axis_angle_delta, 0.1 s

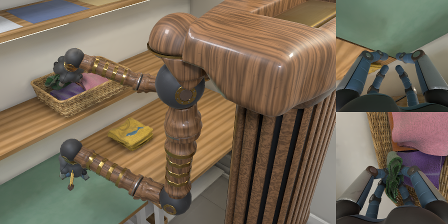R 940 132 487, 77 -16 -62, -28 79 -55, 12, tips 0 -14 178, 18 2 178, 0 17 177, -10 -7 175. L 637 321 208, 52 -24 -82, 6 97 -24, 37, tips 0 29 179, 28 0 179, 0 -28 179, -29 0 179. Base. Camera -407 785 1196, 59 -59 -55, -72 -69 -3

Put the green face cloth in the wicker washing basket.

right position: -0.9 0.1 -0.5; rotation: 0.09 0.75 0.66 2.9; gripper: 0.0; thumb: 0.0 3.0 -2.2; index: -4.1 -0.2 -3.2; middle: 0.0 -4.0 -3.1; ring: 3.5 0.7 -2.8
left position: 0.0 0.0 0.0; gripper: 3.7; thumb: 0.0 0.0 0.0; index: 0.0 0.0 0.0; middle: 0.0 0.0 0.0; ring: 0.0 0.0 0.0
base: 0.0 0.0 0.0
